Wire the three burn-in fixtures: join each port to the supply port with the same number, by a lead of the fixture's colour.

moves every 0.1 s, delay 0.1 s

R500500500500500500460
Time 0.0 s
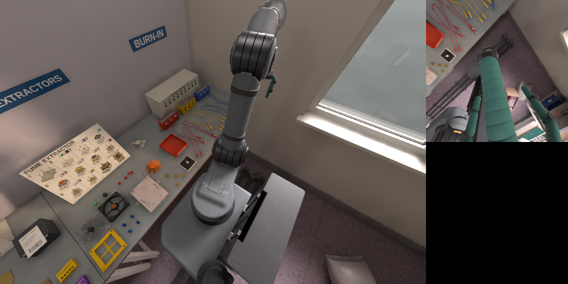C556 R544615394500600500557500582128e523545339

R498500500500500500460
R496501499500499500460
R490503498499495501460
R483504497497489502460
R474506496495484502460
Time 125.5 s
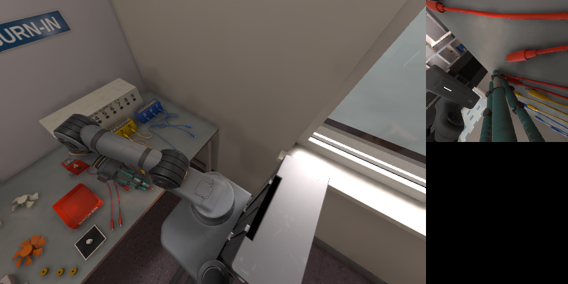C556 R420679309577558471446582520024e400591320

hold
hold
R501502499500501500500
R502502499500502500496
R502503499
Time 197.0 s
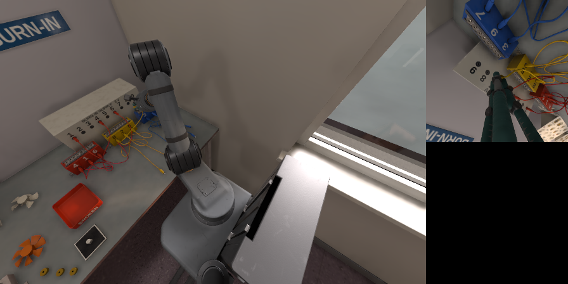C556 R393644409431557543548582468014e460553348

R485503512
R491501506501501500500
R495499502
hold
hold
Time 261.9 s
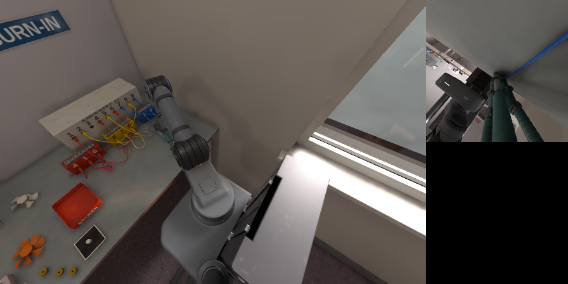C556 R451679355534557425477582552014e447594377

R499495500
R496484500
R492474500500502500500
R485469501501510499500
R479468501501519499500
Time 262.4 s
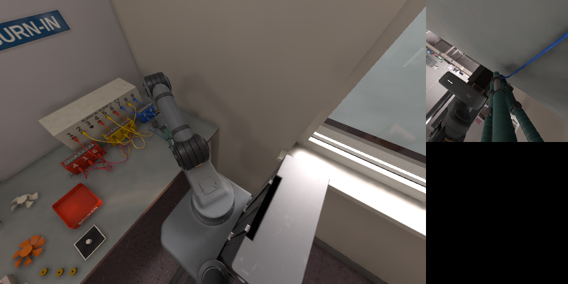C556 R449673355533558425477582553014e447589375

R474470502501524499500
R470474502501526498500
R467478502501526498500
R464480502501527498500
R463482502501526498500
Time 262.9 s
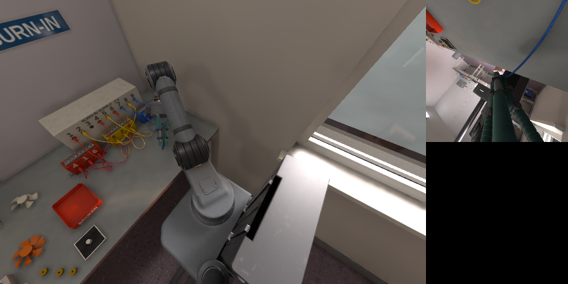C556 R434657356501560420505580560014e455578373

R462483502501526498500
R462485503501526498500
R461486503501526498500
R461488502500526498500
R461490502500526498500
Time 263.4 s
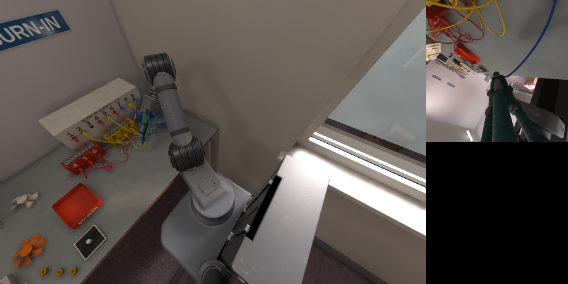C556 R413648358465562430537578551014e457567366

R461491503500526498500e493484472
R462492503499527499500
R462494502499528499500
R464495503499528500500
R465496503498529500500
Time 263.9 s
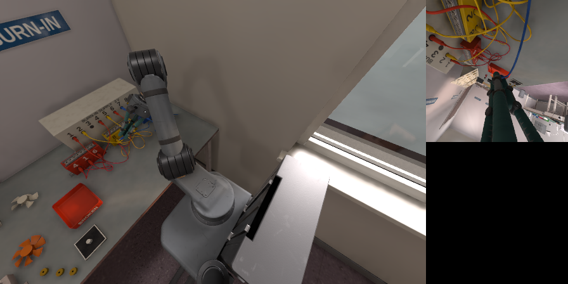C556 R392644359437562454559577523014e454559351

R466498503498530501500
R468499504498531502500
R470500505498532502500
R472502505498533502500
R474503506499533502500
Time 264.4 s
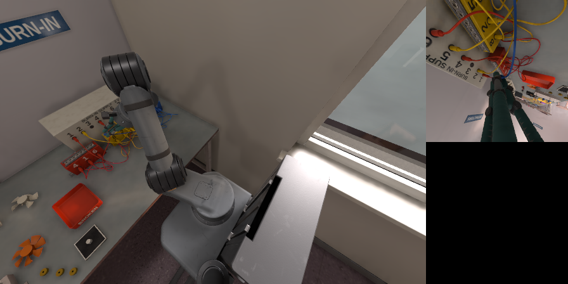C556 R373642361419559494559579483014e448553332

R476504507500532502500
R478505508500530501500
R478506510500520500500
R478506511500510500500
R484504510
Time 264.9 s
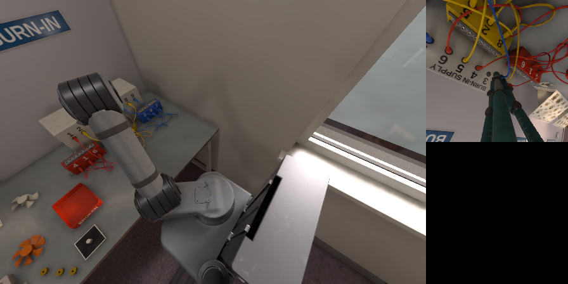C556 R360645366425557535539580454014e437555313

R491502506
R496500502
hold
R499500500
hold
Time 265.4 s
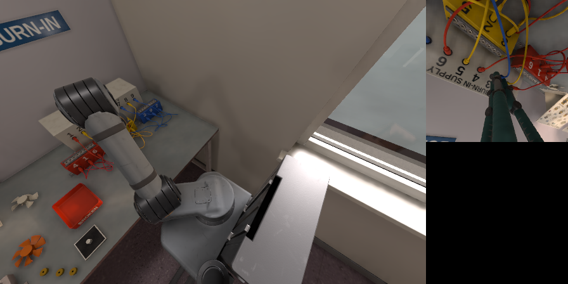C556 R356646368426556537538580453014e433558313

hold
hold
hold
R499499500
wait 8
R499500501500501500500
R497500502
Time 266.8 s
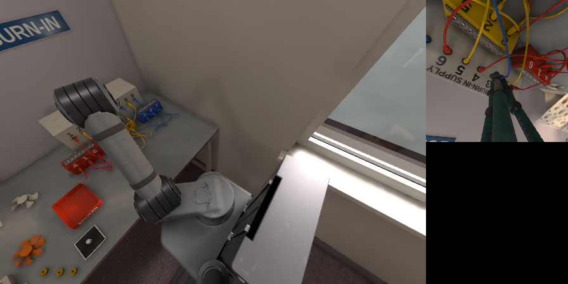C556 R355646368426556537538580453014e433558313

R495500503499500499500
R493500504499501498500
R493501504
R494500504500500500500
R495500504
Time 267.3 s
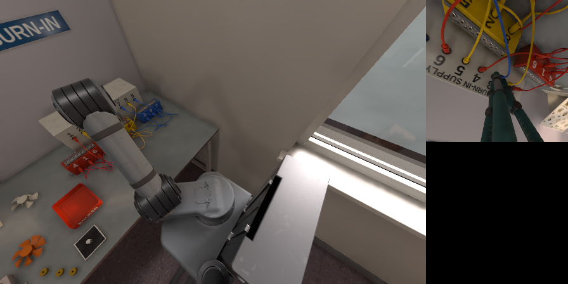C556 R352646370428558537539579452014e431558314

R495500504
R494500504
R494500504
R491500506
R492501506
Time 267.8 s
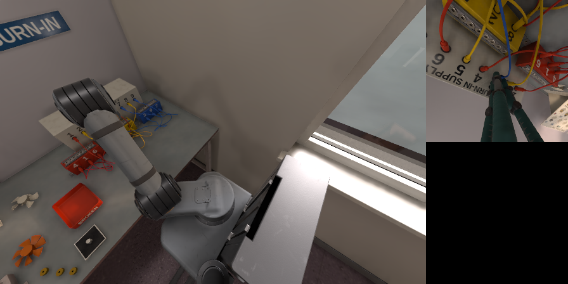C556 R349646372428558537539579452014e430559316

R491501506
R491501507
R491500507
hold
R495500504
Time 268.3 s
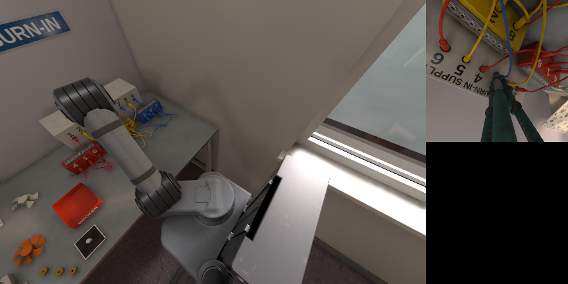C556 R348646373428560537540578451014e428560317

R498500501
R500500500
R501500499
hold
hold
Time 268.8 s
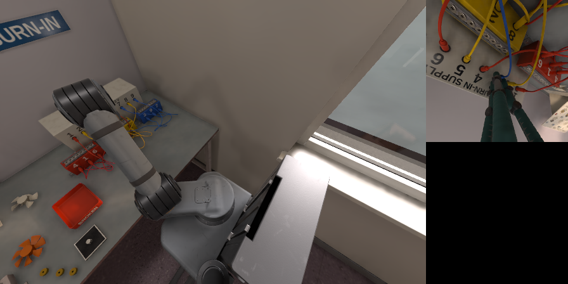C556 R349646372428558537538579452014e430560315

R502500499500500500510
R502500499500500500505
hold
hold
hold
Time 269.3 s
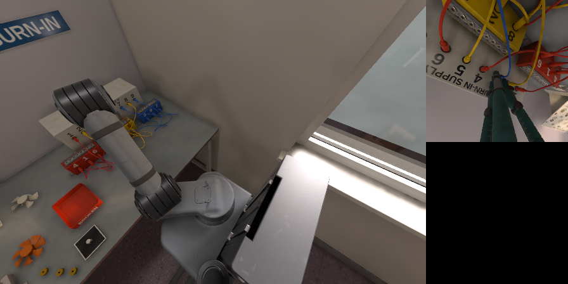C556 R349646372428558537538579452019e430560315

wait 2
R501498499500500500511
R505496498
R513490495500500499500
R523484493
R535480495501499497500
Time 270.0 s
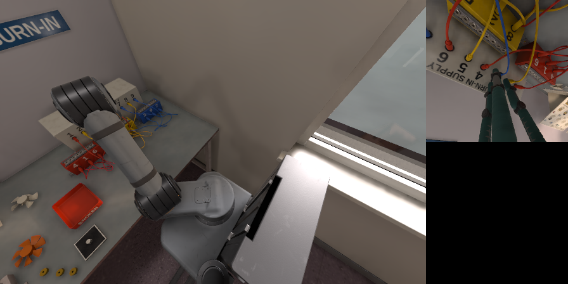C556 R354643370428558537539579452030e432557313

R544479499502499494500
R550480505502499493500
R552482509502499493500
R553484512501499492500
R553487515501499492500
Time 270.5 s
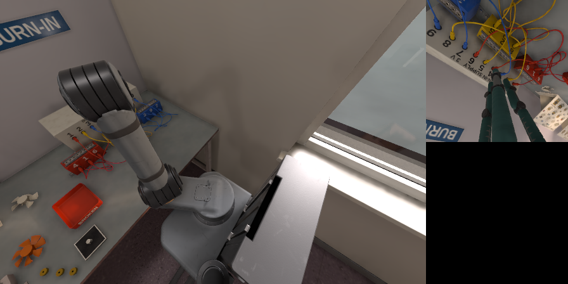C556 R379632372434564539548576456030e449545307

R551489518502499492500
R548491518502499493500
R540493515501499494500
R531496512
R518498508500500498500
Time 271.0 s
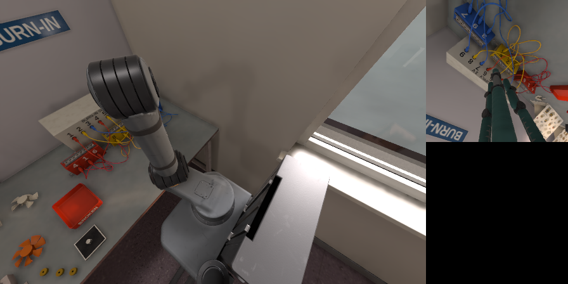C556 R403626381441570540557571460030e464542305

R508499505
R503500502
hold
hold
hold
R500500500500500500540
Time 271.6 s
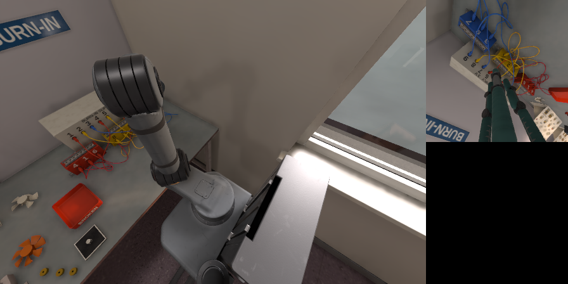C556 R407626382442571540558571459030e466542305

R500500500500500500540
R500500500500500500540
R500500500500500500540
R500500500500500500540
R500500500500500500540
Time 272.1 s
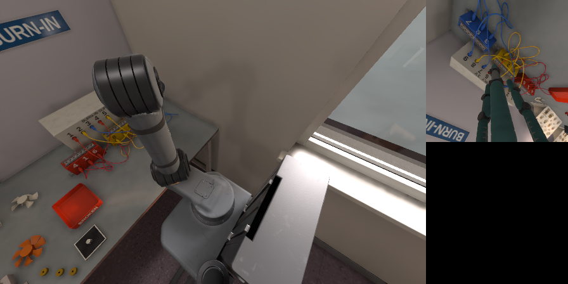C556 R407626382442571540558571459054e466542305

R500500500500500500540
R500500500500500500540
R500500500500500500540
R500500500500500500540
R500500500500500500534
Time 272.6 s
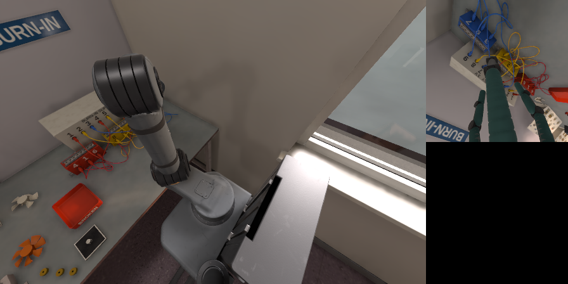C556 R407626382442571540558571459099e466542305

hold
hold
hold
hold
hold
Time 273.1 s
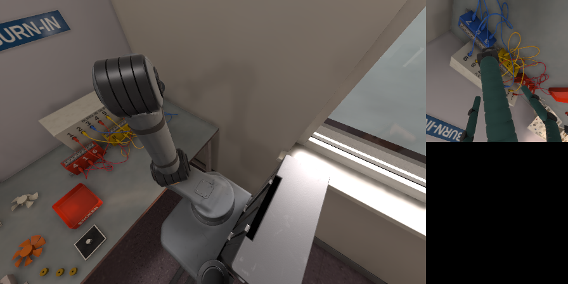C556 R407626382442571540558571459128e466542305

hold
hold
hold
hold
hold
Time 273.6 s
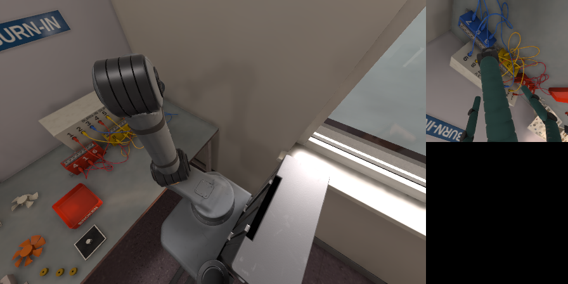C556 R407626382442571540558571459128e466542305

hold
hold
hold
hold
hold
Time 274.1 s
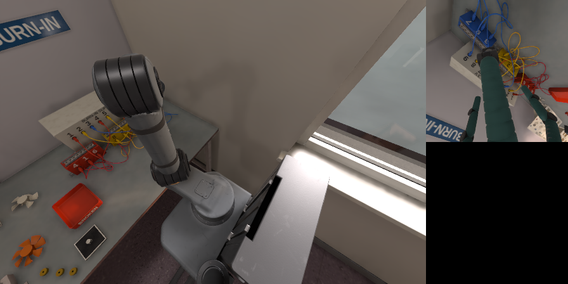C556 R407626382442571540558571459128e466542305

done
